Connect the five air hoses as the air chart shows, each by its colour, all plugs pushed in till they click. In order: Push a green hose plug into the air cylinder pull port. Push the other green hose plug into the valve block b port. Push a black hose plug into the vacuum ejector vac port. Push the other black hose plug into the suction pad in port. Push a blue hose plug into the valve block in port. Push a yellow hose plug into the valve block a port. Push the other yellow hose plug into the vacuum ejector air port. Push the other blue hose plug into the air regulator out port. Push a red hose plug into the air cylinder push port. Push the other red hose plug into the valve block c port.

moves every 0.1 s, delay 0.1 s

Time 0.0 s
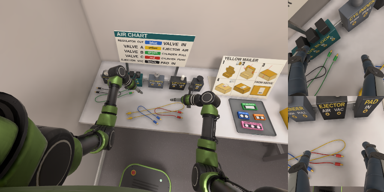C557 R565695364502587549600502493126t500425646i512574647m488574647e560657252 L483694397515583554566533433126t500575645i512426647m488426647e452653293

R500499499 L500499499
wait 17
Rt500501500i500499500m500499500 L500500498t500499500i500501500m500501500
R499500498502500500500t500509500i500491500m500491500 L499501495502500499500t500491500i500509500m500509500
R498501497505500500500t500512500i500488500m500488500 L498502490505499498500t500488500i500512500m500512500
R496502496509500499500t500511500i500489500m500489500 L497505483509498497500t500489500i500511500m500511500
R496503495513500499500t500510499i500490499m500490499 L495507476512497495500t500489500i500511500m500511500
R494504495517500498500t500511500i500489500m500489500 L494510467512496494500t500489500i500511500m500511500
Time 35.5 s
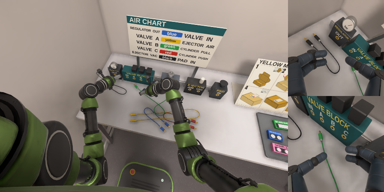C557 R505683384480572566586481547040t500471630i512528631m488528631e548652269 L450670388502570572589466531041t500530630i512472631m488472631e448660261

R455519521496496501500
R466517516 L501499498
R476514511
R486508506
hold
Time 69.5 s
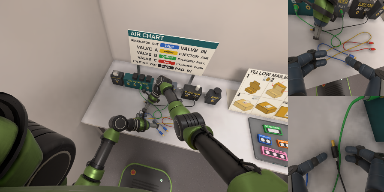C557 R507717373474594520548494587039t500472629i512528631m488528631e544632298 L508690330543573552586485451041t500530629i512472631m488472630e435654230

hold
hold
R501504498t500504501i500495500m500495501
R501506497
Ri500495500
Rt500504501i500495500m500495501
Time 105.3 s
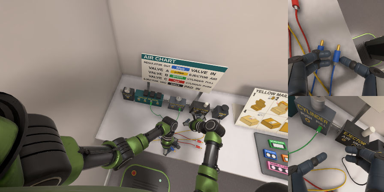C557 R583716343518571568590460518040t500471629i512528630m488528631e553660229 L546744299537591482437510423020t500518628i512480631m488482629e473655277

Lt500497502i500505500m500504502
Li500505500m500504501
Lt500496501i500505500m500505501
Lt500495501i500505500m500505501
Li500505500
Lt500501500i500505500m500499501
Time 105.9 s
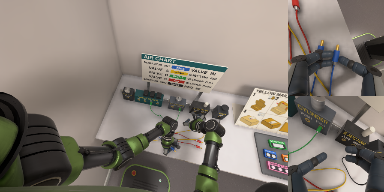C557 R583716343518571568590460518040t500471629i512528630m488528631e553660229 L546743299537591482437510423010t500513629i512487631m488486630e473655277

Lt500493495i500507496m500505498
Lt500485488i500513491m500511494
L498499498t500479483i500517488m500516491
L498496498t500481486i500517488
L498491498
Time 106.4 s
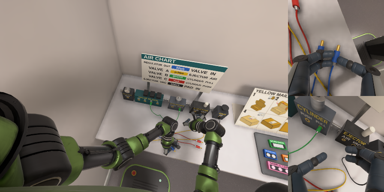C557 R583716343518571568590460518040t500471629i512528630m488528631e553660229 L546744299537591482437511423006t500510627i512488632m488487629e472655277

L498487499t500484489i500517489m500515492
L499486499t500487492i500514491m500513493
L499488500t500488493i500513492m500512494
hold
hold
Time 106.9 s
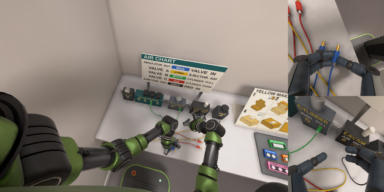C557 R583716343518571568590460518040t500471629i512528630m488528631e553660229 L546740299537591482437510423005t500509626i512488632m488487630e471656276

L499498499
hold
L499499499
hold
L499498499
L499494499
L498488500501499499500
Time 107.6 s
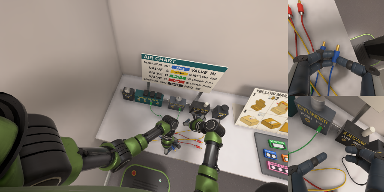C557 R583716343518571568590460518040t500471629i512528630m488528631e553660229 L546739299537591481437510423005t500509626i512487632m488487630e470656276

L495480503503496499500
L490474508506490498500
L482471516510482496500
L474471524513475494500
L468476530514470491500t500486491i500515490m500514493
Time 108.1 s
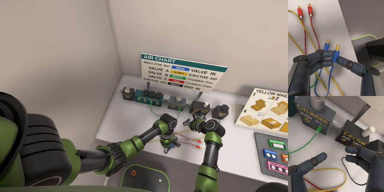C557 R582716343518571568590460518040t500471629i512528630m488528631e553660229 L544731301540591490444516418005t500509626i512487632m488487630e463658271

L465481535514467489500t500484489i500517489m500515491
L464487538512465488500t500482487i500518487m500517490
L465491540510465487500
L464495542508465486500
L463497542505465485500
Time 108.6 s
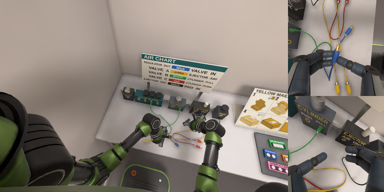C557 R583716343518571568590460518040t500471629i512528630m488528631e554660229 L532724316549584524487535407005t500509626i512487632m488487630e446660258

L460499541502465485500
L458499540499465486500
L455500538495465487500
L454500537492465488500
L453500536490465489500
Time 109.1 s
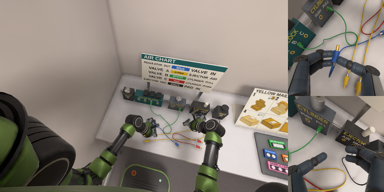C557 R583716343518571568590460518040t500471629i512528630m488528631e554660229 L518723332547574547532535412005t500509626i512487632m488487630e441659248

L454500536489465491500
L455500538489465492500t500485490i500516490m500514492
L456499541489465492500t500487492i500514491m500513493
L459501544490466492500t500485490i500516490m500514492
L462504548492466491500t500487492i500514491m500513493
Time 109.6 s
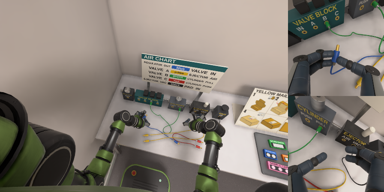C557 R583716343518571568590460518040t500471629i512528630m488528631e554660229 L499724349531577556577515437005t500509626i512487632m488487630e445659248

L470511551495467491500
L478517553498468490500t500486491i500515490m500514492
L488522549500473491500t500484489i500517489m500515491
L496523542501479493500t500482487i500518487m500517490
L500520531
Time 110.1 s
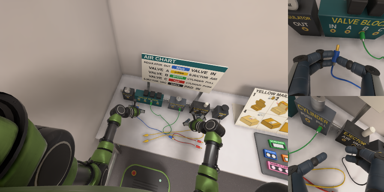C557 R583716343518571568590460518040t500471629i512528630m488528631e554660229 L487728369516578560597499475005t500509626i512487632m488487630e448660258

L503515521
L502509512
L502504505501499500500t500484488i500517488m500516490
Lt500487492i500515491m500513493
L500499500i500514491m500512493
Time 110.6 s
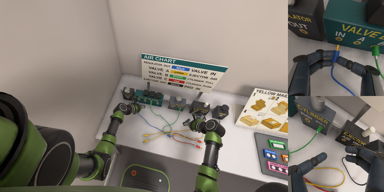C557 R583716342518571568590460518040t500471629i512528630m488528631e553660229 L488734378512578562599496486005t500509626i512487632m488487630e449660267

hold
Lt500488492
L500499500499500500500
L501499501492500501500
L501499503484500503500
L501498505478500505500
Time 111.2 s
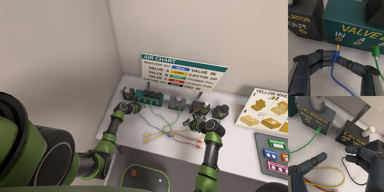C557 R583716343518571568590460518040t500471629i512528630m488528631e554660229 L488734379511580559599496486005t500509626i512487632m488487630e449660268

L501497506475499506500
L501496506478499506500t500486491i500515490m500514492
L501496507482499505500t500484489i500517489m500515491
L501498506488500503500t500482487i500518487m500517490
L501498506t500485490i500516490m500514492
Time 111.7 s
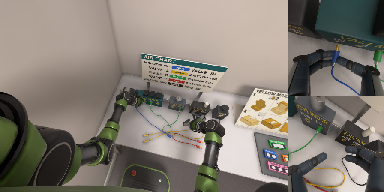C557 R583716342518571568590460518040t500471629i512528630m488528631e553660229 L489734381505594535599499488005t500509626i512487632m488487630e452657281

L501499505t500488492i500514491m500512493
L500499504
L500500503
L500501502
L501501502
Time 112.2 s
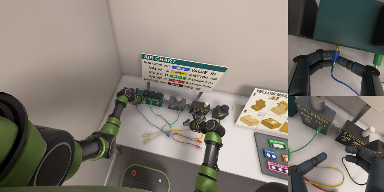C557 R583716342518571568590460518040t500471629i512528630m488528631e553660229 L489734383504595531599500488005t500509626i512487632m488487630e453656286

L501500502
Lt500487492m500513493
Lt500485490i500516490m500515492
Lt500483488i500518488m500516490
Lt500482487i500519487m500517489
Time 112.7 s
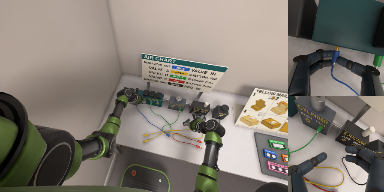C557 R583716343518571568590460518040t500471629i512528630m488528631e554660229 L489735383504595531599500488005t500509626i512487632m488487630e453656287

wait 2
L500499503
L501498505
L501498508
L502497511
L502496513
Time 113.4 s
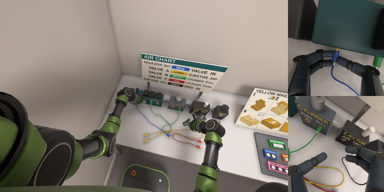C557 R583716343518571568590460518040t500471629i512528630m488528631e554660229 L489734384504595531599500488005t500509626i512487632m488487630e454655288

L502496514
L502495516501499500500
L503494519
hold
hold
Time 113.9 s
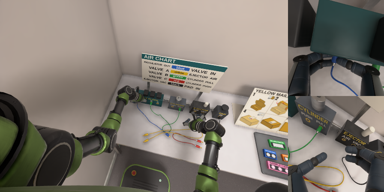C557 R583716343518571569590460518040t500471629i512528630m488528631e554660230 L490734387504595529599500488005t500509626i512487632m488487630e454654293

L502494515502500500500
hold
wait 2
R494502499499499501500 L501497507t500485490i500516489m500514492
R485504496499498501500 L500499500t500498497i500504494m500503496
R472506492498493500500 L500498498t500514503i500490498m500490500
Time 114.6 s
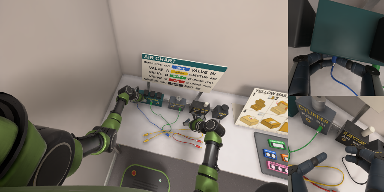C557 R583716343518571569590460518040t500471629i512528630m488528631e554660230 L490734387504595530599500488005t500509626i512487632m488487630e455654293

R461506488497487498500 L499495497502500500500t500520504i500485499m500485501
R450507483497480495500 L498491494505502499500t500522504i500483500m500484501
R442507479498474492500 L496487490510504498500t500512502m500490501
R437507478498471490500 L492484485518507496500t500504500i500495500m500497500
R435508478499469488500 L489481483526510496500i500500501
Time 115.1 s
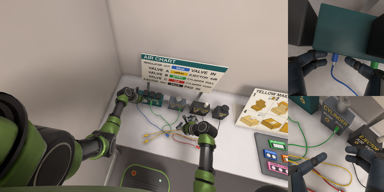C557 R567718337508573568583458535040t500471629i512528630m488528631e552660223 L489733384505594535599500486041t500530630i512472630m488471631e453656285

R436509480500468488500 L483479481530513497500t500499500
R436511480500467488500 L478478480531515500500i500502500
R437513480501467488500 L469477481526517507500
R437514481501467488500 L462478482519519515500
R438517480502468488500 L456479485511519522500
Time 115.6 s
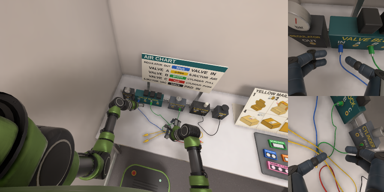C557 R541722331491573567553446565040t500471629i512528630m488528631e555659219 L483724379516576564595505470041t500529630i512472631m488472631e449660266

R438519481502468490500 L453481487505517526500
R441521482497469493500 L453484491503514526500
R445522484491470496500 L456488493503512523500
R456522487484475499500 L463491495504508517500
R466519491479480501500 L472494497503505510500
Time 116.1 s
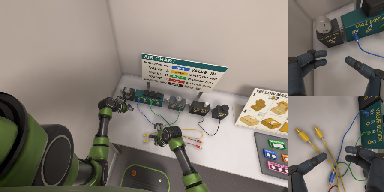C557 R517730324473576559514443581040t500471629i512528630m488528631e557660224 L465717375509572569580537452041t500529630i512472630m488472631e448660260

R477514494480487502500 L483496498
R485509496483492502500
R492505497489496501500
hold
R499501498
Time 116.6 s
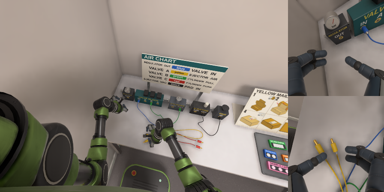C557 R507736321463586535499462593040t500471629i512528630m488528631e553660239 L458716374506570571574544449041t500529630i512472630m488472631e448660258

hold
L500499499
hold
R500500500499499500500t500504500i500496500m500496500
R499503501495496500500t500505500i500495500m500495500
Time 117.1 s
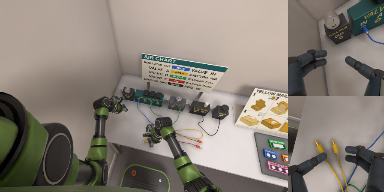C557 R506737321463587531498465594040t500471629i512528630m488528631e552660240 L458716375506570571574545449041t500529630i512472630m488472631e448660258

R498506504490493500500t500505500m500495500
R497510505486491500500t500505500i500495500m500495500
R497512506484489500500t500504500i500495500m500495500
R497513506483489500500t500505498i500496499m500496499
R498512505483489500500t500501500i500498500m500498500
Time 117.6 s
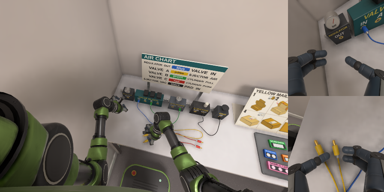C557 R505741322460591514488480597025t500478629i512521630m488521630e549658251 L458716375506570571574545449041t500529630i512472630m488472631e448660258

R498509503486491500500t500505498i500497499m500497499
R499506501490493500500t500499501i500500501m500500501
R500503499494496500500i500500501
hold
hold
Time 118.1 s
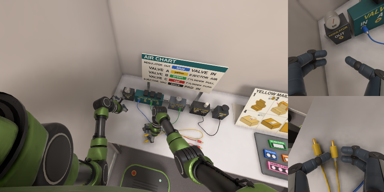C557 R505744323459591496478494597021t500480629i512519630m488518629e545652268 L458716374506570571574544449041t500529630i512472630m488472631e448660258

R500502498m500502502
hold
Rm500502503
Rt500504500i500496500m500498502
Ri500495500m500497502
Rt500505501i500495500
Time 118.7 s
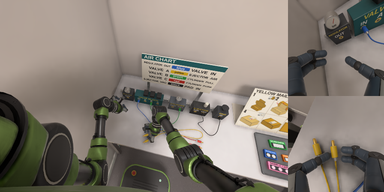C557 R505743323459591495478495597022t500480629i512519631m488518629e544651270 L458716375506570571574545449041t500529630i512472630m488472631e448660258

Rt500505501i500495500m500496502
Rt500505500i500495500
Rt500505500i500495500m500496502
Ri500495500
Rt500501499i500499499m500501501
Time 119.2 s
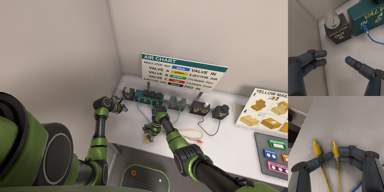C557 R505743323459591495478495597009t500487630i512513632m488513629e544651270 L458716374506570571574544449041t500529630i512472630m488472631e448660258

R501502497t500509494i500493495m500495498
R501498497500501500500t500517487i500486491m500489494
R501491498500502499500t500521482i500482487m500484491
R500484499502508498500t500519485i500482488
R499477501505514496500t500515490i500484490m500486493
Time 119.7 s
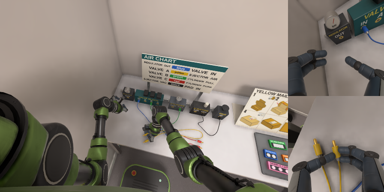C557 R505742323460591495479496598005t500491626i512513632m488514630e545652269 L458716374506570571574544449041t500529630i512472630m488472631e448660258

R498472503508523495500t500512493i500486492m500489495
R497468507510530496500m500489494
R496469512512535498500
R495471518512537501500t500514491i500484490m500487493
R494476523511538505500t500516489i500483489m500485492
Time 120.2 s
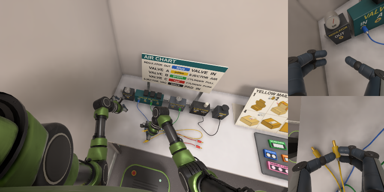C557 R504732327468593519513484598005t500491626i512513632m488513630e548657255 L458716374506570571574544449041t500529630i512472630m488472631e448660258

R493480527510539508500t500518486i500481487m500484490
R493485529508539511500
R493489531505539512500t500517487
R493492533503539514500
R493495534501538515500
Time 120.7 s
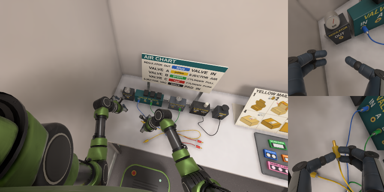C557 R501725339475586544562479576005t500491626i512513632m488513630e551659246 L458716375506570571574545449041t500529630i512472630m488472631e448660258

R493497535499538515500
R493499536498538514500
R493502536498539513500
R494504537499539511500
R495507537500540509500
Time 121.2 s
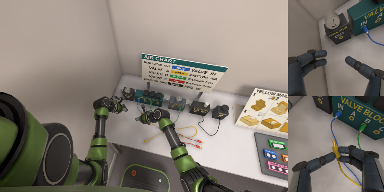C557 R499724354486583553594495534005t500491626i512513632m488513630e550658249 L458716375506570571574545449041t500529630i512472630m488472631e448660258

R496511537502540507500
R498515536505539504500
R500517535507537502500
R501517530508532501500
R501515525509524500500
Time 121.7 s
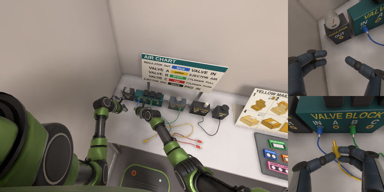C557 R499730368510581557598502481005t500491626i512513632m488513630e544656257 L458716374506570571574545449041t500529630i512472630m488472631e448660258

R501512519507515500500
R501509513
R501505508t500516488i500482488m500485491
Rt500513491i500485490m500488493
Rt500512493i500486492m500489494
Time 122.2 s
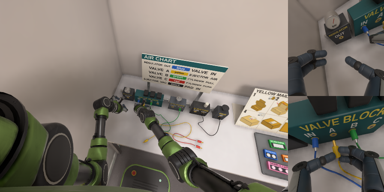C557 R499734375520577560593504464005t500491626i512513632m488513630e539652266 L458716374506570571574544449041t500529630i512472630m488472631e448660258

R501500499
Ri500486491
R501499499
R501499500499500500500
R501498501493501502500
R501498502486501504500
R502497503481502505500
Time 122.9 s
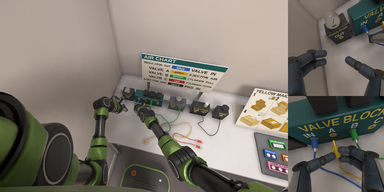C557 R500735376520578559593503464005t500491627i512513632m488513630e538651267 L458716374506570571574544449041t500529630i512472630m488472631e448660258

R502497503480502506500
R502496503481502506500
R502496503483501505500t500514491i500484490m500487493
R502496504485501504500t500512492i500486491m500488494
R502497504488501503500
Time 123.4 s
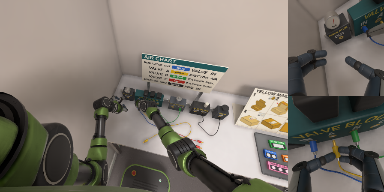C557 R500734377514592538592501461005t500491626i512513632m488513630e538647276 L458716374506570571574544449041t500529630i512472630m488472631e448660258

R502498505
R502499505
R502499504
R502499503
R501499503
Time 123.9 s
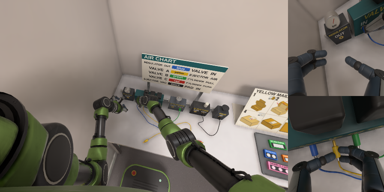C557 R501734379512595528592500461005t500491626i512513632m488513630e536642283 L458716374506570571574544449041t500529630i512472630m488472631e448660258

R501500502
R501500502
R502500502t500513492i500485491m500488493
hold
Rt500515489i500483489m500486491
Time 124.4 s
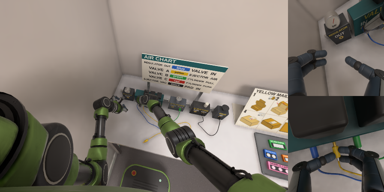C557 R501734380512595527592500461005t500491626i512513632m488513630e536641285 L458716374506570571574544449041t500529630i512472630m488472631e448660258

Rt500517488i500481488m500484491
Rt500518487m500483490
Ri500481487
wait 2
R502498502500500501500
R503498505
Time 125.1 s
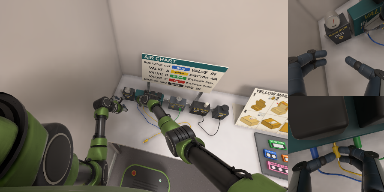C557 R501734380512595528592500461005t500491626i512513632m488513630e536641286 L458716375506570571574544449041t500529630i512472630m488472631e449660258

R503497507
R504497510500500501500
R504497511
R505495514
R506494517
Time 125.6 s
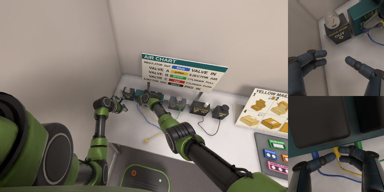C557 R501735382511596527592500461005t500491626i512513632m488513631e536638289 L458716375506570571574544449041t500529630i512472630m488472631e449660258

R507493518
R506494515
hold
hold
hold
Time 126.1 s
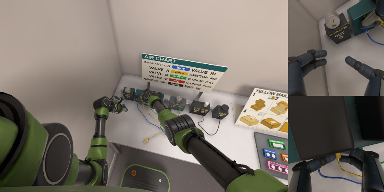C557 R502735385511596526592500461005t500491626i512513632m488514630e535633297 L458715376506570571574545450041t500529630i512472630m488472631e449660260

hold
hold
R503496506t500514490i500483489m500486491
R501499500t500501497i500495494m500497496
R501499499t500486503i500509498m500509500
R501497498t500480504i500515499m500514501
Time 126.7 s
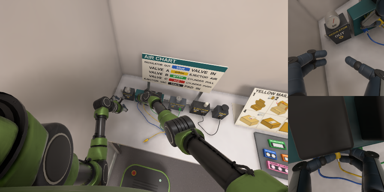C557 R502735384511596527592500461005t500491626i512513632m488514630e535635294 L458715375506570571574545449041t500529630i512472630m488472631e449660259

R500493496t500478505i500517501m500515502
R499488491501498500500t500488502i500515501m500510501
R499482483504490502500t500496500i500511500m500504500
R500478475509480504500i500501500
R501477469514471505500t500501500i500497500m500499500
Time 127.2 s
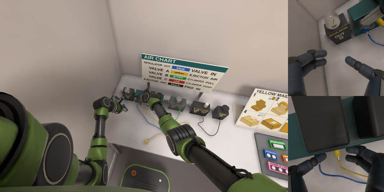C557 R501733382511595528592501462042t500470630i512530630m488529631e537641284 L458716374506571571574544449041t500529630i512472630m488472631e448660257

R502479465518466505500
R502483463520465503500
R502487462522465501500
R502490461524465497500
R502493460524465494500
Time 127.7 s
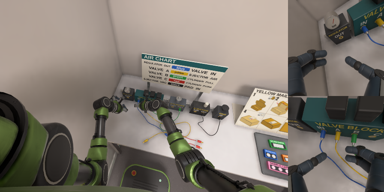C557 R501724370490587549599509506040t500471630i512529630m488528631e546654263 L458716374506570571574544449041t500529630i512472630m488472631e448660258

R503494460524466490500
R504496460522467486500
R504497460520467482500
R504498460517468479500
R504500461513468476500
